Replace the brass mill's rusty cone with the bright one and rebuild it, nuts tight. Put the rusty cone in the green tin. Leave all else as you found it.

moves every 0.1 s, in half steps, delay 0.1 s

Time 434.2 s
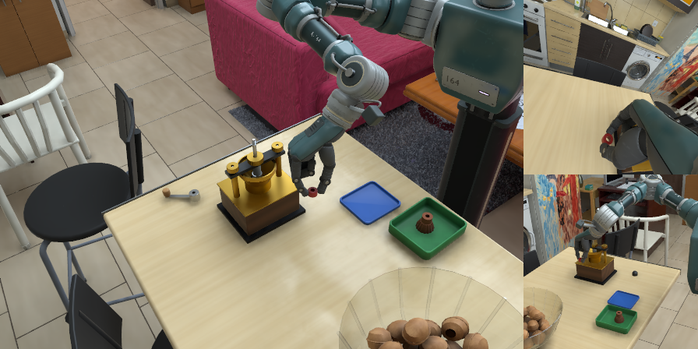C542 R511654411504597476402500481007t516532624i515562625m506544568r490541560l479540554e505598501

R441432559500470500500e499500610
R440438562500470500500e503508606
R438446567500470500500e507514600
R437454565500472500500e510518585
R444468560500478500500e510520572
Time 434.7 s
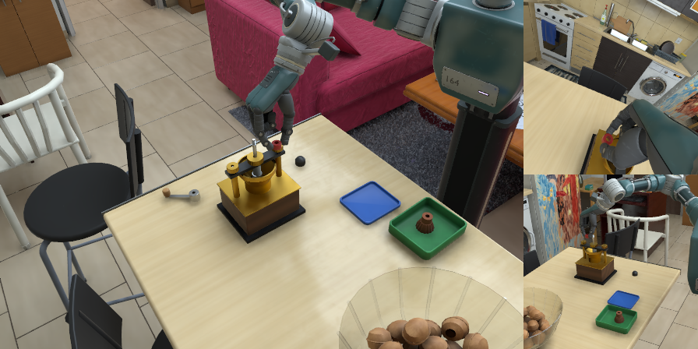C542 R494638428511597478411500455007t516532624i515562625m506544568r490541560l479540554e504598530

R453484552500486500500
R468504536500492500500
R481516522
R495516509
R501512502
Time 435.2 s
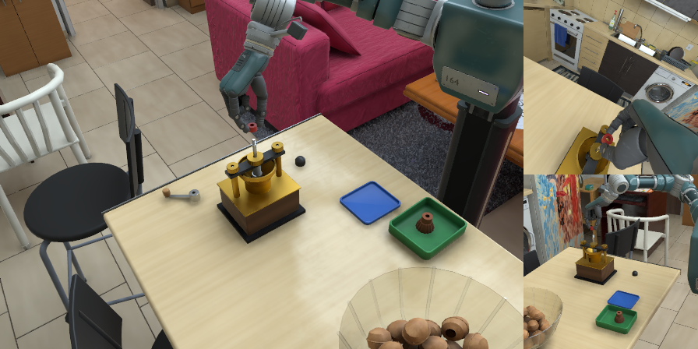C542 R484637438513597479415500447007t516532624i515562625m506544568r490541560l479540554e506603543

hold
hold
hold
R504500500
R504504500
R504508500
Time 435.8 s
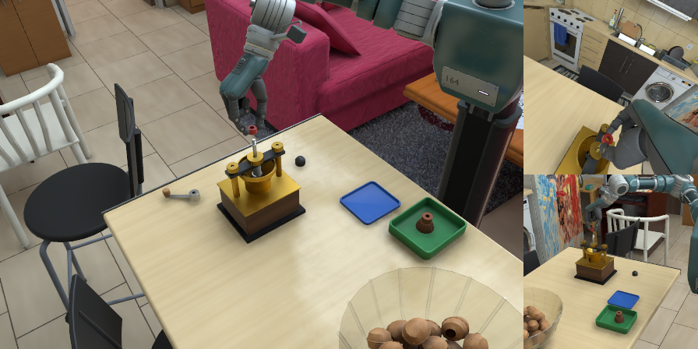C542 R485638438513597479415500447007t516532624i515562625m506544568r490541560l479540554e506603544

R504508498
R504508498
R504508500
R504508500
R504508500
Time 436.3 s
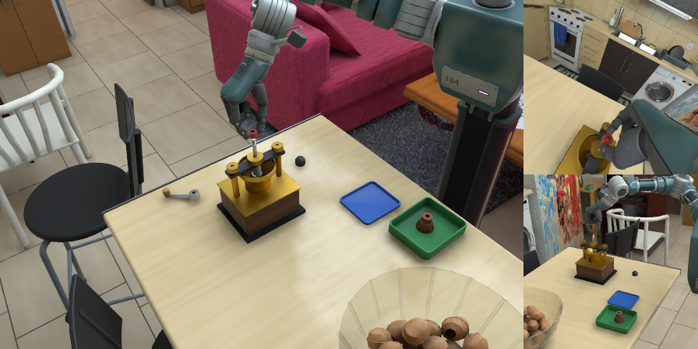C542 R485641438513597479415500447007t516532624i515562625m506544568r490541560l479540554e506604544

R504510500
R503510501
R502510499
R504510498
R504508500
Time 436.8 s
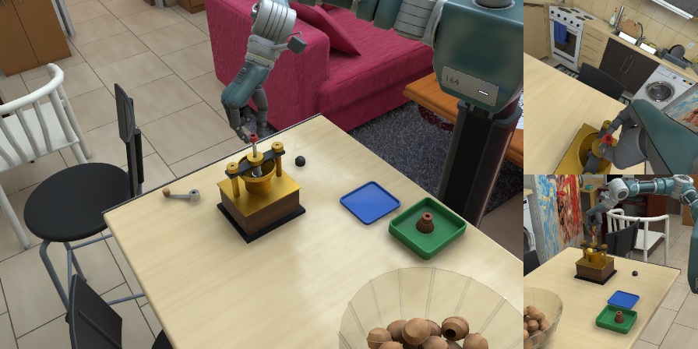C542 R485644438513597479415500447007t516532624i515562625m506544568r490541560l479540554e506605544

R504504500
hold
hold
R504510498t499504499i500497500
R502520499
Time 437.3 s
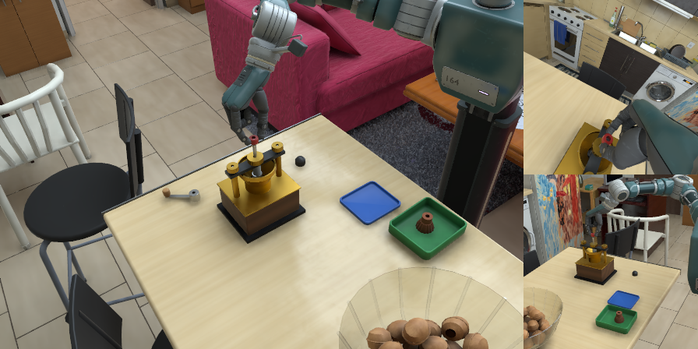C542 R485645438513597479415500447007t516532624i515562625m506544568r490541560l479540554e506606544

R503532501
R503536501
R502532499t501505499i501496499
R504522498e500502500
R504512500
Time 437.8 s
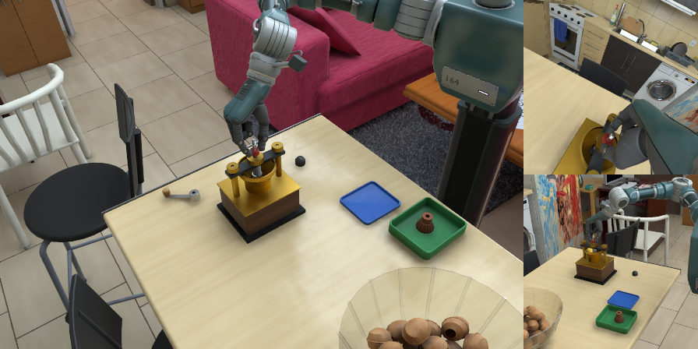C542 R485653438513597479415500447006t515532624i516562625m506544568r490541560l479540554e506609544

R504506500t500504499i500497499
Rt500501500i500499500
Rt500499500i500501500
Rt500498500
Rt500498500i500502500
R502500499t500497500i500503500
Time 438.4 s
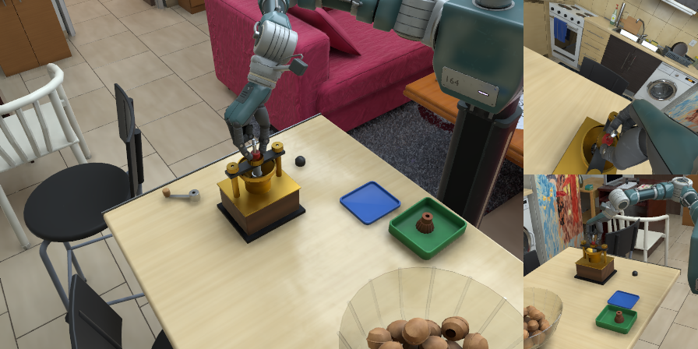C542 R485654438513597479415500447008t515530624i516562625m506544568r490541560l479540554e506609545

Rt500495500i499507500m500500501r500500501l500500501
Ri499508500m500500502r500500502l500500502
Rt500497500i499505500m500500502l500500503
Ri500501500m500500502r500500502
Rm500500502r500500502l500500502
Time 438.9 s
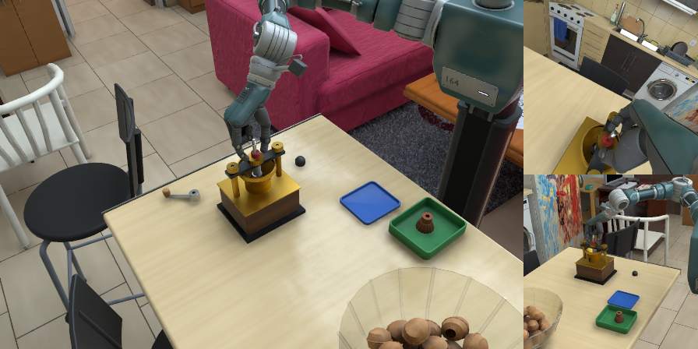C542 R485654438513597479415500447017t515525624i515570625m507544570r490541562l479540557e506609545

R504486500i500499500m500500502
R504474500m500500502r500500502l500500501
R502460499m500500502r500500502
R504452498l500499501
R504456498
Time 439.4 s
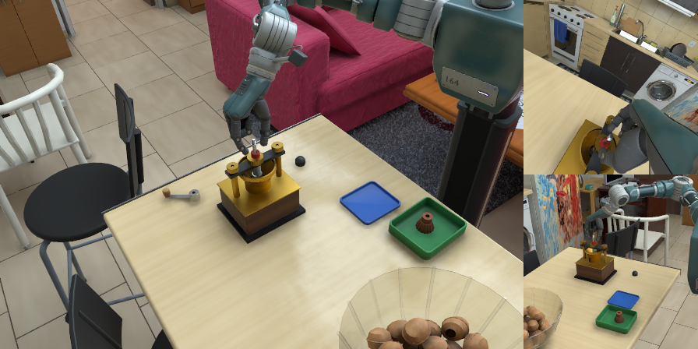C542 R485649438513597479415500447017t515525624i515569625m507544573r491540565l478540558e506607545

R504468500
R503480501
R502488499
hold
hold
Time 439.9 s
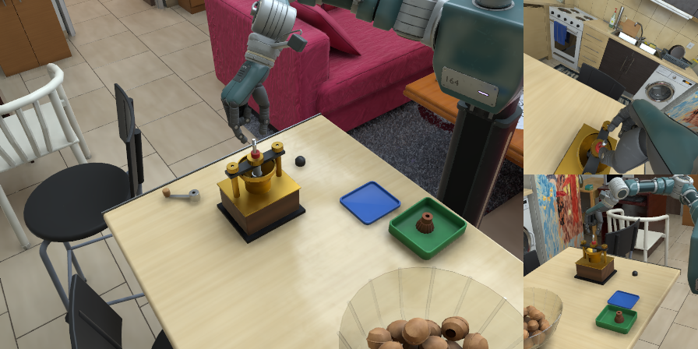C542 R485642438513597479415500447017t515525624i515569625m507544574r491540565l478539559e506605544

hold
Rt500499500i500502500m500500501
Rt500491502i501511502m499500512
Rt500478502i501523502m498510533
Rt500469499i505527500m498538546
Rt501473497i504522497m498558537
Ri507514497m502546517
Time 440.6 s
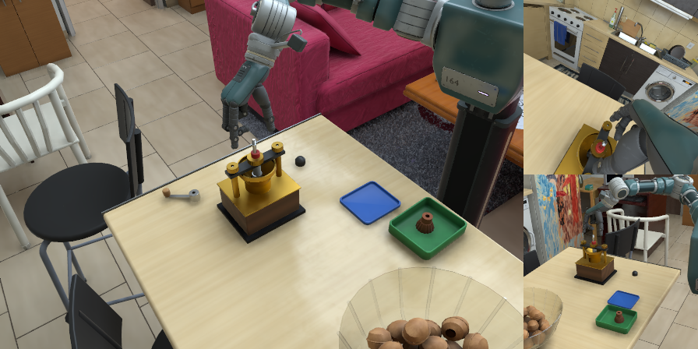C542 R485642438513597479415500447067t515499626i518596627m504566617r491540565l478539559e506605544

Rt500493498m502528502
Rm502511499
hold
hold
hold
R503486501
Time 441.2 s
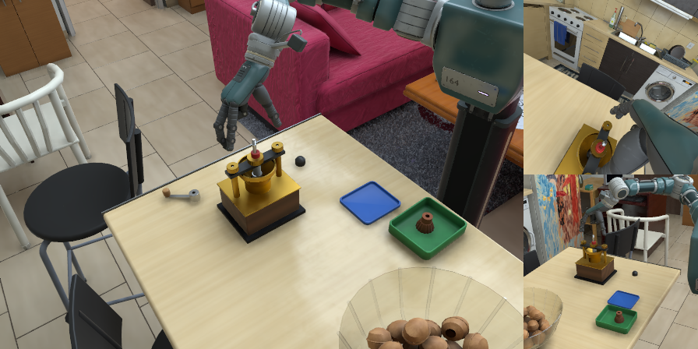C542 R485642438513597479415500447096t515488623i524606624m506606625r491540565l478539559e506605544

R496476502503498501500t500507501i500495501m500497500
R479480507503494501500t500513501i500489501m500491500
R457494512503490501500t500516501i500486501m500488500e502498504
R439516521503480503500t500513500i500488500m500488500
R431534522507470506500t500513500i500489500m500488500
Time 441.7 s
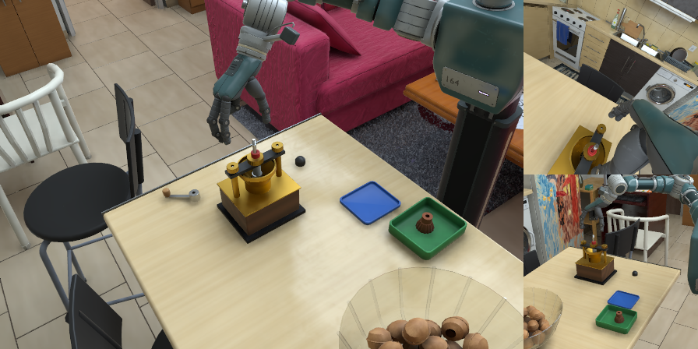C542 R480639440513597481417501444081t515500624i524594626m506598625r491540565l478539559e506604544

R429550523508466508500t500514500i500489500m500488500
R430554520507464510500t500514500i500489500m500488500
R436560520507464510500t500505500i500489500m500488500
R443564519507464510500t500502500i500495500m500489500
R448572517507462510500t500502500i500495500m500495500
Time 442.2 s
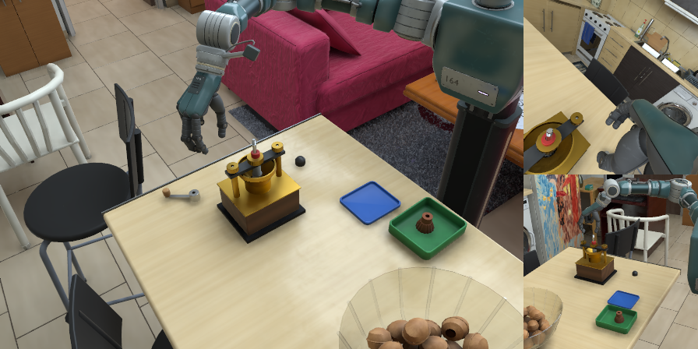C542 R461652446511599491438500422044t515519624i524577626m506579625r491540565l478539559e505611544

R452576515505462511500m500497500e489532474
R460580513503464512500t500500499i500498500e488532473
R468582512503464512500t500505499i500496499m500496499r500500499l501500499e490536472
R477580508502470510500t500501500i500499500m500499500r500500501l501500500
R485572507501476508500t500504500i500498500m500499500r499500500
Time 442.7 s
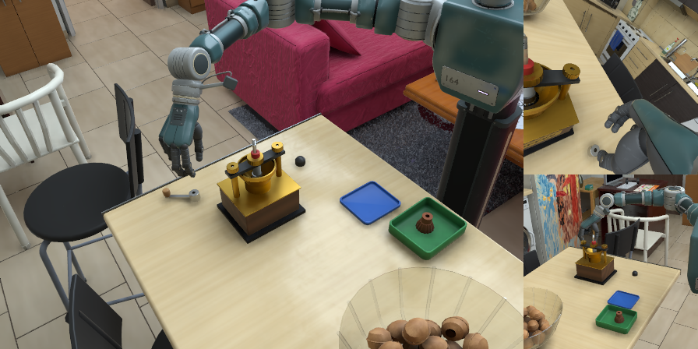C542 R448673450504600499467500406036t515521624i524571625m506572625r491540565l478539559e502619538

R495556504502486505500t500499501i500502501m500501501r500500501l500500501
R501540502502494504500i500501500
R502522499m500501500
R504510498
R504504500
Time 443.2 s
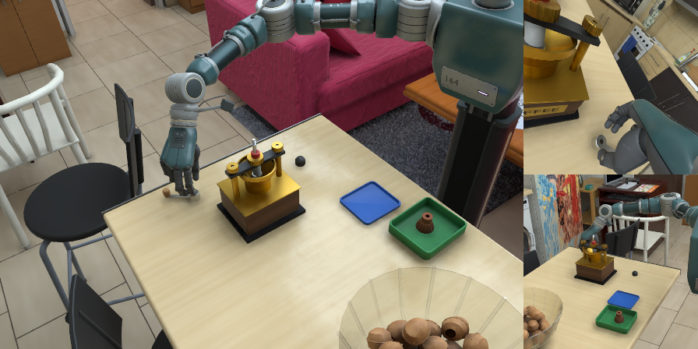C542 R445687451500600500478500402035t515522625i524571626m506571625r491540566l479539560e502626535

hold
hold
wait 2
R502510499
R501522497
R502528499
